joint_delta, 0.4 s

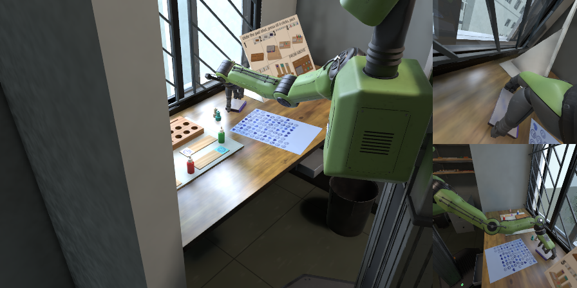R joints 34 45 50 -84 76, 467 -660 764, 0 0 -100, -21 -98 0, 82, tips 15 -3 125, 24 94 125, 7 95 125, -10 40 60. Torso joints 608. Base. Camera 213 774 1552, 19 -80 -57, -98 -21 -2

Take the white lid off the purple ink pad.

R501499495504500485t501535500i498479500m500480498r500501497 T513 B500500500
